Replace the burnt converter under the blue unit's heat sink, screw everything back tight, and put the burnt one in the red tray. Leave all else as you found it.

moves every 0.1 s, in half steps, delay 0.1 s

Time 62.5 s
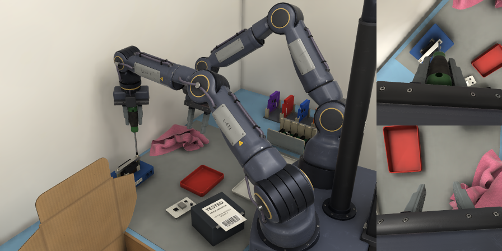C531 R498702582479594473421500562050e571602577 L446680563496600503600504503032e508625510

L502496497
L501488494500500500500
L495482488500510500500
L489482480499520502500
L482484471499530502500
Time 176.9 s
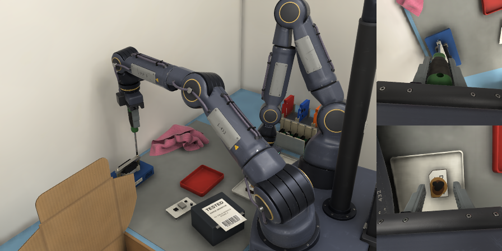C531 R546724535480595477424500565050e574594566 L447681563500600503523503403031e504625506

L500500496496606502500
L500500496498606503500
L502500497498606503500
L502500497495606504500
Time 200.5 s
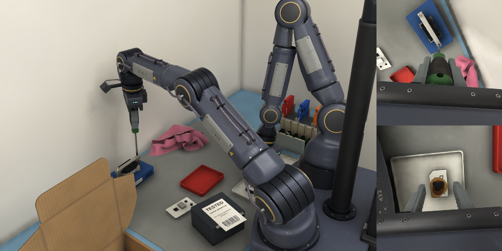C531 R546724535480595477424500565050e574594566 L446682562493600503491496600031e500620499

L504486498500490500500
L504486498503436499500
L504494498504404498500
L502498497505388496500
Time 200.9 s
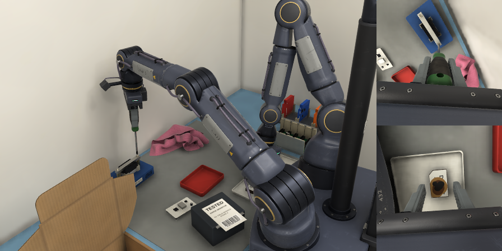C531 R546724535480595477424500565050e574594566 L446680562493600502457495590031e501620500

L501498498505388496500
L502498497504388498500e505520519
L502498497504386498500
L504498498505388496500
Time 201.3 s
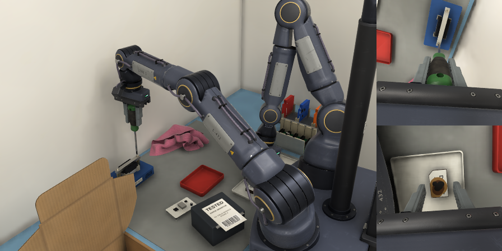C531 R546724535480595477424500565050e574594566 L446680562494600499405495529031e502623503

L502498497505386496500
L502498497505388496500
L502498497505386496500
L504498498505388496500
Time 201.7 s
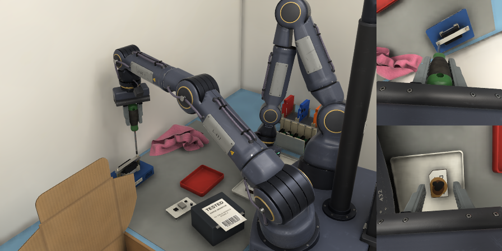C531 R546724535480595477424500565050e574594566 L447680562498600500414498449031e501626504

L504498498505384496500
L503498499504386498500
L501498498504388498500
L501498498505388496500
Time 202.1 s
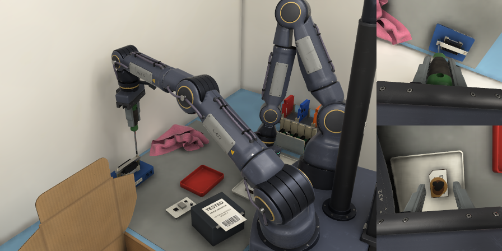C531 R546724535480595477424500565050e574594566 L447680562500600502480502402031e501626504

L501498498505386496500
L503498499505388496500
L504498498504386498500e518488505
L501498498504386498500
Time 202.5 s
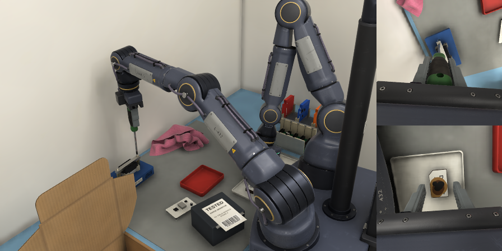C531 R546724535480595477424500565050e574594566 L447680563500600505560504420031e503623505

L501498498504388498500
L501498498506388497500
L501498498504392498500
L501508498504424498500
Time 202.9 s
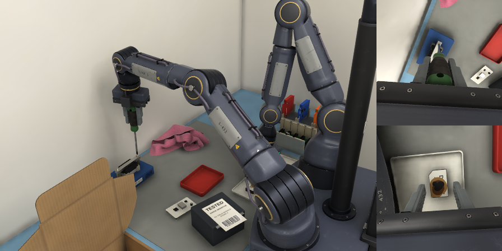C531 R546724535480595477424500565050e574594566 L447680563497600507599504488031e506621506

L502518497501464498500
L502514497500488500500
hold
hold
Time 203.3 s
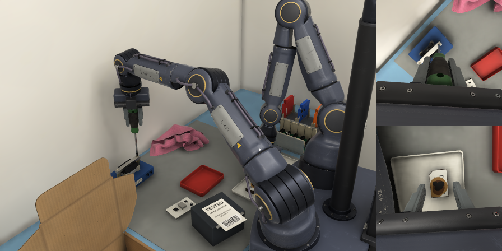C531 R546724535480595477424500565050e574594566 L447682563496600507600504505031e507621506

hold
L502508497497544501500
L502508497496590502500
L500508496496610502500
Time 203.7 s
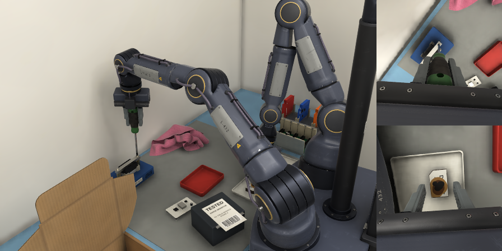C531 R546724535480595477424500565050e574594566 L447682563497600507597505475031e506621505

L500508496496612502500
L500508496496610502500
L502508497495610504500
L502508497495608504500e493514505
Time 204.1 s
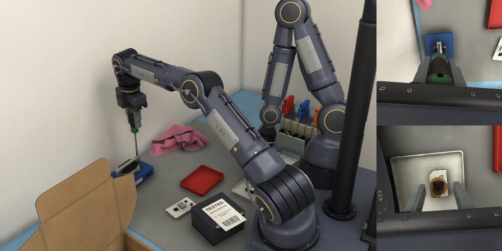C531 R546724535480595477424500565050e574594566 L447682563499600505550505414031e503623504

L500506496495612504500
L499506497496612502500
L499506497495610504500
L499506497495610504500
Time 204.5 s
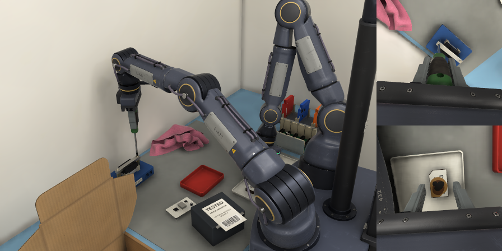C531 R546724535480595477424500565050e574594566 L447682562500600502482502402031e502625505

L499506497495610504500
L499506497496610502500
L499506497496612502500
L499506497496610502500
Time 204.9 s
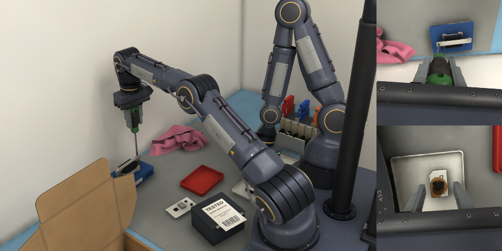C531 R546724535480595477424500565050e574594566 L447682562498600499412498452031e501626504

L499506497496612502500
L499506497496610502500
L501506498496612502500
L501506498496612502500
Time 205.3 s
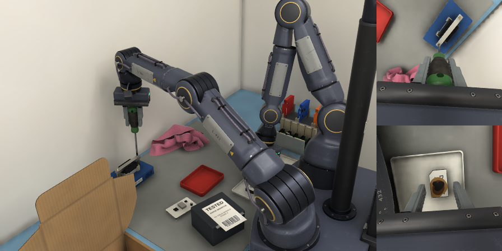C531 R546724535480595477424500565050e574594566 L446682562495600499404495528031e501624503

L501506498496610502500
L501506498498586503500e501490498
L501506498499560502500
L503506499499546502500
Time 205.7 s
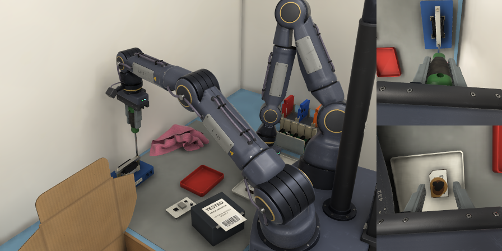C531 R546724535480595477424500565050e574594566 L446682562493600501435494576031e501621501

L501498498500496500500
hold
hold
hold
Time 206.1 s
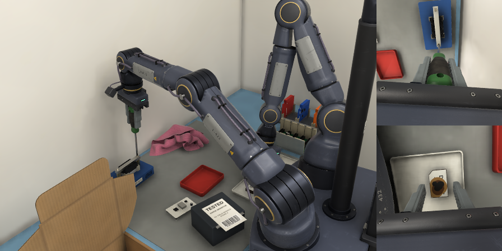C531 R546724535480595477424500565050e574594566 L446682562493600501434495575031e501621501

hold
R501500498
R501504498 L501494498
R502508497 L501492498
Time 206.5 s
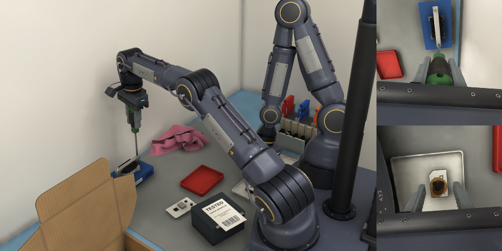C531 R546724535480595477424500565050e574594566 L446681562493600501434495575031e501621501

R502510497 L502490497
R500510496 L502488497
R500510496 L502486497
R499510497 L501486498
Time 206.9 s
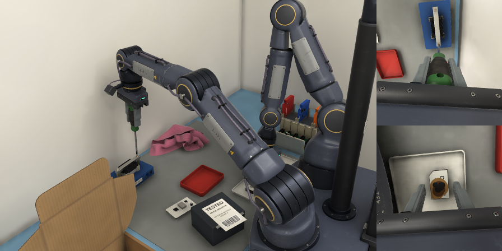C531 R546727534480595477424500565050e570596566 L446679562493600501434495575031e501621501

R499508497 L501486498
R500510496 L502488497
R499510495 L502486497
R498510496 L501486498
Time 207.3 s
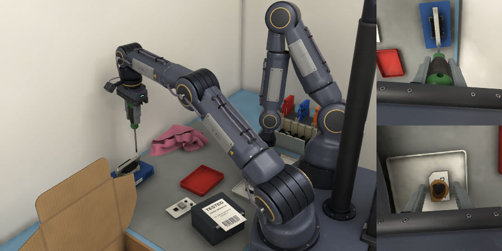C531 R545729534480595477424500565050e566598566 L446677562493600501434495575031e501621501

R499508497 L503488499
R500508496 L504490498
hold
hold
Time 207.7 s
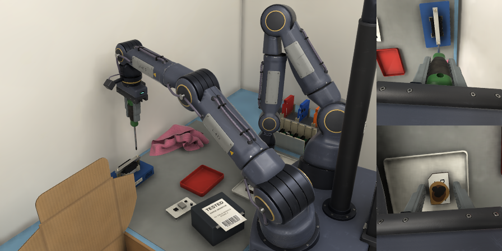C531 R545731533480595477424500565050e564599566 L446675562493600501434495575031e501621501

hold
R501500498500500500460
R501500498500500500460
R501498498500500500460
R501498498
hold
R501500498500500500461
